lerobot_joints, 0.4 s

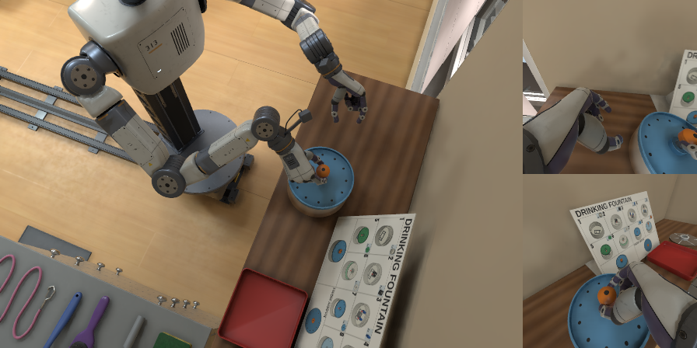R joints 49 4 -50 96 3 -89 103, 640 58 156, 38 52 -77, 80 -60 -1, 18, tips 15 24 124, 16 69 125, 6 45 63, -10 42 56, -22 42 51. L joints 29 40 -20 121 25 -81 90, 593 225 172, 43 -51 -74, -77 -64 0, 31, tips 15 -15 124, 15 -78 125, 7 -43 75, -10 -40 66, -22 -39 59. Torso joints 706. Base. Camera 800 -304 1177, -26 22 -94, 73 69 -4
{"right_j1.pos": 49.5, "right_j2.pos": 4.1, "right_j3.pos": -49.9, "right_j4.pos": 95.6, "right_j5.pos": 2.8, "right_j6.pos": -89.0, "right_j7.pos": 102.6, "right_grip.pos": 19, "right_thumb_x.pos": 15.5, "right_thumb_y.pos": 23.7, "right_thumb_z.pos": 124.3, "right_index_x.pos": 15.8, "right_index_y.pos": 69.4, "right_index_z.pos": 125.0, "right_middle_x.pos": 6.3, "right_middle_y.pos": 44.6, "right_middle_z.pos": 62.9, "right_ring_x.pos": -10.4, "right_ring_y.pos": 42.4, "right_ring_z.pos": 55.8, "right_little_x.pos": -21.9, "right_little_y.pos": 41.8, "right_little_z.pos": 50.6, "left_j1.pos": 28.8, "left_j2.pos": 39.9, "left_j3.pos": -20.1, "left_j4.pos": 121.5, "left_j5.pos": 25.2, "left_j6.pos": -81.0, "left_j7.pos": 89.5, "left_grip.pos": 32, "left_thumb_x.pos": 14.9, "left_thumb_y.pos": -14.9, "left_thumb_z.pos": 124.2, "left_index_x.pos": 15.1, "left_index_y.pos": -78.4, "left_index_z.pos": 125.5, "left_middle_x.pos": 6.5, "left_middle_y.pos": -43.4, "left_middle_z.pos": 74.5, "left_ring_x.pos": -9.9, "left_ring_y.pos": -40.3, "left_ring_z.pos": 66.2, "left_little_x.pos": -21.7, "left_little_y.pos": -39.1, "left_little_z.pos": 59.2, "t1.pos": 705.5, "forward.pos": 0.0, "left.pos": 0.0, "turn_left.pos": 0.0}

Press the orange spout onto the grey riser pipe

{"right_j1.pos": 48.7, "right_j2.pos": 4.2, "right_j3.pos": -50.1, "right_j4.pos": 95.1, "right_j5.pos": 2.4, "right_j6.pos": -88.0, "right_j7.pos": 102.8, "right_grip.pos": 3, "right_thumb_x.pos": 16.8, "right_thumb_y.pos": 43.5, "right_thumb_z.pos": 119.1, "right_index_x.pos": 18.0, "right_index_y.pos": 51.3, "right_index_z.pos": 119.9, "right_middle_x.pos": 6.3, "right_middle_y.pos": 44.6, "right_middle_z.pos": 62.8, "right_ring_x.pos": -10.6, "right_ring_y.pos": 42.7, "right_ring_z.pos": 55.5, "right_little_x.pos": -21.5, "right_little_y.pos": 41.7, "right_little_z.pos": 50.5, "left_j1.pos": 28.8, "left_j2.pos": 39.9, "left_j3.pos": -20.1, "left_j4.pos": 121.4, "left_j5.pos": 25.2, "left_j6.pos": -80.9, "left_j7.pos": 89.5, "left_grip.pos": 32, "left_thumb_x.pos": 14.9, "left_thumb_y.pos": -15.0, "left_thumb_z.pos": 124.2, "left_index_x.pos": 15.1, "left_index_y.pos": -78.6, "left_index_z.pos": 125.5, "left_middle_x.pos": 6.6, "left_middle_y.pos": -43.4, "left_middle_z.pos": 73.7, "left_ring_x.pos": -9.9, "left_ring_y.pos": -40.3, "left_ring_z.pos": 66.2, "left_little_x.pos": -21.1, "left_little_y.pos": -39.1, "left_little_z.pos": 58.8, "t1.pos": 705.5, "forward.pos": -0.1, "left.pos": -0.1, "turn_left.pos": 0.0}
